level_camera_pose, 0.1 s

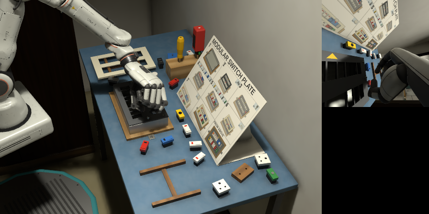R -59 1056 1126, -9 85 -52, 89 -16 -42, 10, tips 24 44 155, 25 90 157, 9 61 105, -14 57 94, -30 55 85. Base. Camera 1155, 0 67 74, 100 1 0
R485764531491585448589484458010t500500500i500500500m500500500r500500500l500500500 B500500500

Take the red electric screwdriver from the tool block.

R485764531491585448589484458020t500490511i498514514m499502514r500500499
